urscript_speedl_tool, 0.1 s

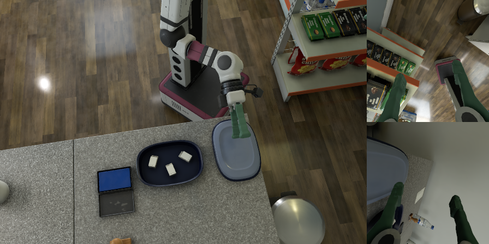R 129 864 340, 15 35 -92, 7 -94 -35, 100. L 631 871 809, 0 100 0, -60 0 -80, 100. Camera 997, -4 91 40, 100 4 0

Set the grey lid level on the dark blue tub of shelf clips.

speedl(in_tool([-0.002, -0.007, 0.005, -0.02, 0.01, 0.04]), a=5) # right
rq_move(0) # right
speedl(in_tool([0.000, 0.000, 0.000, 0.00, 0.00, 0.00]), a=5) # left
rq_move(0) # left
